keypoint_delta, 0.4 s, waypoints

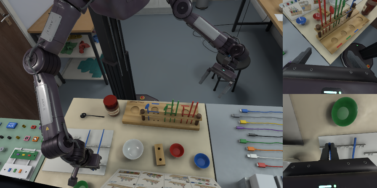R -281 778 231, 2 100 3, -100 1 8, 5. L 292 674 566, -58 71 -41, -58 0 81, 110. Base. Camera 831, -7 77 63, 100 9 0

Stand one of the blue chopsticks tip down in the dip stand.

R553410552542477419553483408 L500500501 B500500500
